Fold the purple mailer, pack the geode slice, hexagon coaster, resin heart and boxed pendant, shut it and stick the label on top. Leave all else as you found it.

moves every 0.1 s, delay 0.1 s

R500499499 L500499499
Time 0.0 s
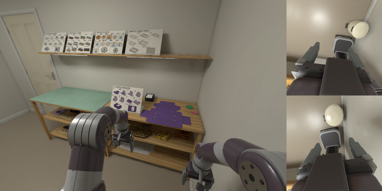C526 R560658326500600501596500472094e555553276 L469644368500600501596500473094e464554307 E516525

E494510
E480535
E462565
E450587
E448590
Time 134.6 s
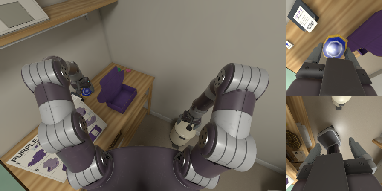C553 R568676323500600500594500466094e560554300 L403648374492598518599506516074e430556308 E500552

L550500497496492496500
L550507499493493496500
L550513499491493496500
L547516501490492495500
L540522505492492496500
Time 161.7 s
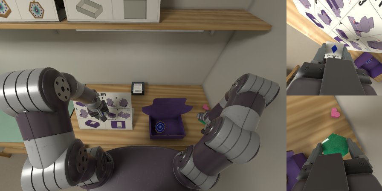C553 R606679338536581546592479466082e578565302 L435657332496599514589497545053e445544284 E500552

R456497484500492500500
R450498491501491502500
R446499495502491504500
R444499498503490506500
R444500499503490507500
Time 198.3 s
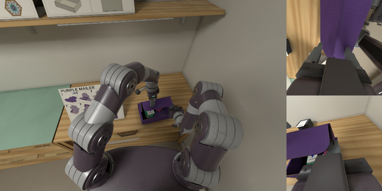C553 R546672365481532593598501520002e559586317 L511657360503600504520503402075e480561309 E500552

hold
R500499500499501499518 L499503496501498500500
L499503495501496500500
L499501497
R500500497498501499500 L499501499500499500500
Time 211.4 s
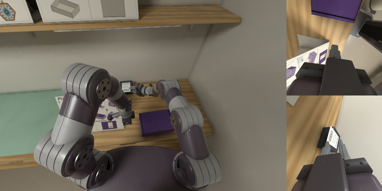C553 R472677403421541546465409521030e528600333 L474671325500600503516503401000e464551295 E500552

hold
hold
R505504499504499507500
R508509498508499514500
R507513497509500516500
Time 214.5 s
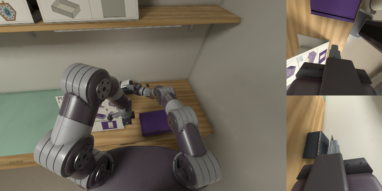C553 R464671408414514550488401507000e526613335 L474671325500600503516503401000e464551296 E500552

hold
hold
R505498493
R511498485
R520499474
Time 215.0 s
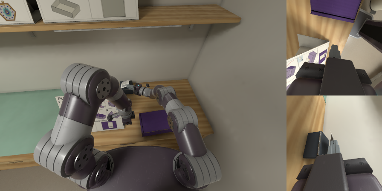C553 R465671407414514549488401507000e527612334 L474671325500600503516503401000e464551296 E500552

R528499465
R532499459500499500500
R533499457
R533499456
R533499456500498501500
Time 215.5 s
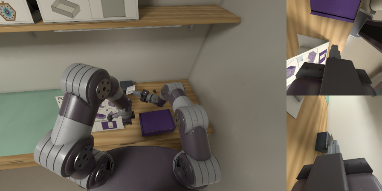C553 R480671389414514549487401507000e534601332 L474671325500600503516503401000e464551296 E500552

R533500455
R533500456 L501499500
R534499456500498501500 L507498503
R534499456 L515497507
R534499456 L527496515
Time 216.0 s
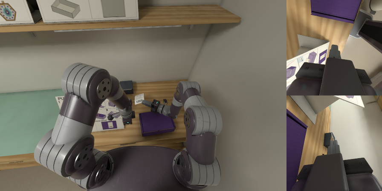C553 R498672365413514548488401507000e549596328 L475671326500600503516503401000e465551296 E500552

R533499456 L537495520
R533500456 L543494524
R533499456501498501500e547504484 L546494525e512506507
R531499457 L547495525e523515512
R528499461 L547498526e525517515
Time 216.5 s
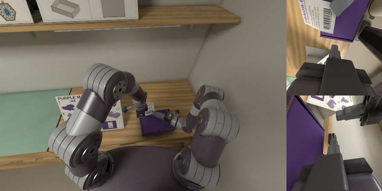C553 R517672342413514547488401507000e571596320 L495668337499600503516503401000e474555300 E500552

R521499471 L545501524e526520515
R513502481 L541504521e523521513
R505510490 L530503516501499499500
R501519495 L519506510
R500521497500499500500 L509522502
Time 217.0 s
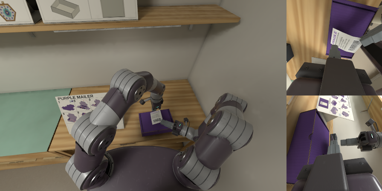C553 R527674328413514547488401506000e586599310 L517669349499600502517503401000e486565307 E500552

R501518498 L503538495
R501511498 L500538494
L499530495
L499520497
L499511498
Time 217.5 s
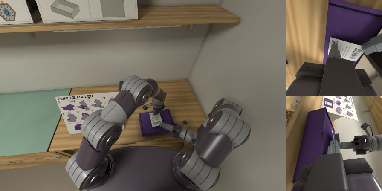C553 R528682328412513546488401506000e588608310 L520685349499600503517503401000e492576311 E500552

R499498499 L498506499
R499497499500500500513 L498505499
R499495499499500499500
R500494499499500498500
R504496498498499496500
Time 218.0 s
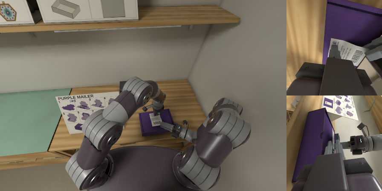C553 R528681328413515546487401507013e588606311 L521687349500600503517503401000e492578312 E500552

R509498495497499495500
R512498493497500494500
R512499493497500493500
R507499496498500495500
hold
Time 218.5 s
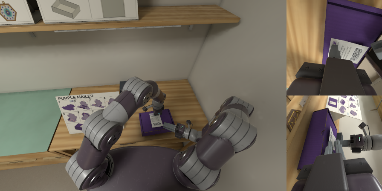C553 R533680325414526545477403512013e591598306 L521687349500600504517503401000e492578313 E500552

hold
hold
hold
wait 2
R498499501
hold
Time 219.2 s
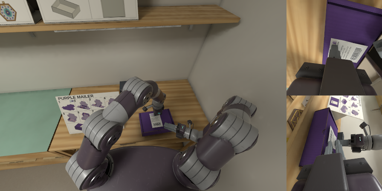C553 R534680325415527545476404512013e591597306 L521687349500600503517503401000e492578312 E500552

hold
hold
R506494500499500498500 L497505498
R514487500498500496515 L496504497
R523478500497499494500 L496499495
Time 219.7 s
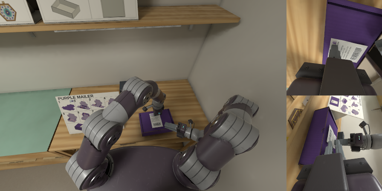C553 R536678326416529545474404514013e591595305 L521687349500600504517504401000e492577312 E500552

R530471500496499493540 L497493491
R533467499496500492540 L500492480
R534467498496500492537 L503496470
R535467499496499492500 L503504476
R533469500496499492500 L501511488
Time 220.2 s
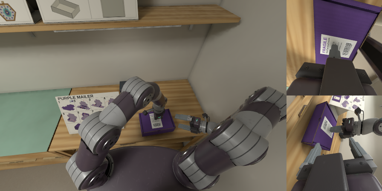C553 R553662325421545542461410521094e590572294 L521686340500600503517503401000e493573308 E500552

R526476501496499494500 L499509496
R517483500497499496500 L499503499
R509491500 L499498499
L500493499500500501540
L504491501500500500500
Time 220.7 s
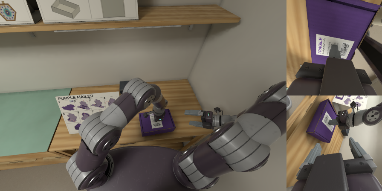C553 R564653325425553539453415525094e586559287 L522687338500600503517503401000e494574307 E500552

L507494501500500500540
L509497501500500500540
L510500501
L507502500
L503503500
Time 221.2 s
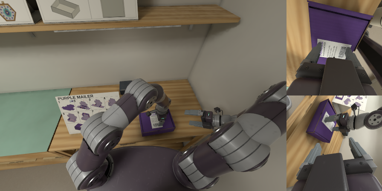C553 R564653325425553539453415525094e586559288 L526685339499600503517503401080e495574306 E500552

L500506500
L499509499
L499506499
hold
L498498498
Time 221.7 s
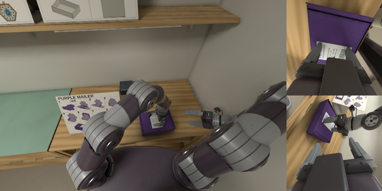C553 R564653325425553539453415524094e586559288 L527688340500600504517504401080e497576307 E500552

L494492498
L479492496
L466497493
L473504494
L488510497
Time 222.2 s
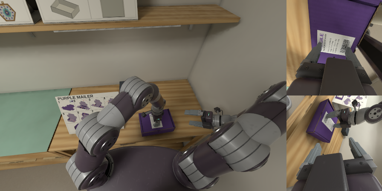C553 R564653325425553539453415524094e586559288 L517686338500600503517503401080e492572306 E500552

L497508499
hold
hold
hold
L498495498
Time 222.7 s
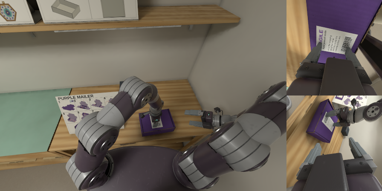C553 R564653325425553539453415524094e586559288 L516688338500600504517504401080e491572307 E500552

L496485497499500500514
L493469494
L488459490
L485455488
L484457488
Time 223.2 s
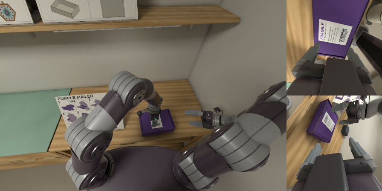C553 R564653325425553539453415524094e586559287 L512674334500600503517503401094e486563302 E500552

L487466490
L491477493
L495488497
L498496499
hold
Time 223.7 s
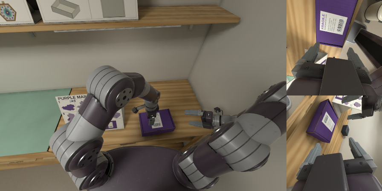C553 R564653325425553539453415524094e586559288 L508661331500600503517503401094e478552294 E500552

L499499499
hold
hold
hold
hold
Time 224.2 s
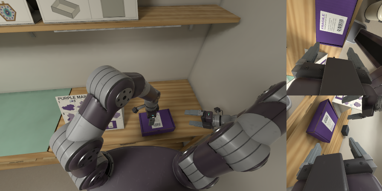C553 R564653325425553539453415525094e586559288 L508661331500600503517503401094e478552294 E500552

hold
hold
hold
hold
hold
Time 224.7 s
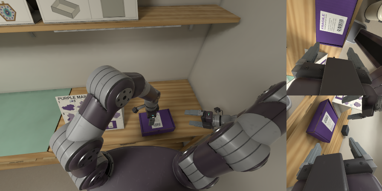C553 R564653325425553539453415525094e586559288 L508661331500600503517503401094e478552294 E500552

done
